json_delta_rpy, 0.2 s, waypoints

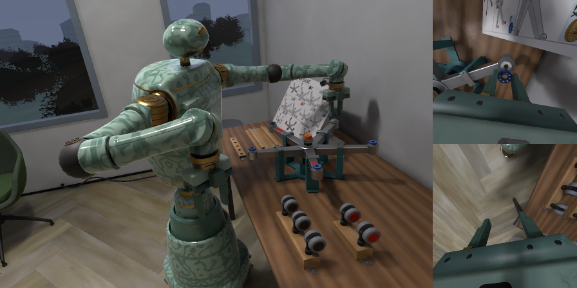R 370 -442 300, 0 0 -100, 42 91 0, 63. L 565 475 212, 1 0 -100, 82 57 1, 29. Base. Camera 684 -954 737, -44 80 -41, 90 42 -13

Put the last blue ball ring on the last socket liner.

{"right": {"position": {"x": -0.1, "y": 0.1, "z": 0.1}}, "left": {"position": {"x": -2.6, "y": 4.4, "z": -6.5}, "grip": 0.01}}
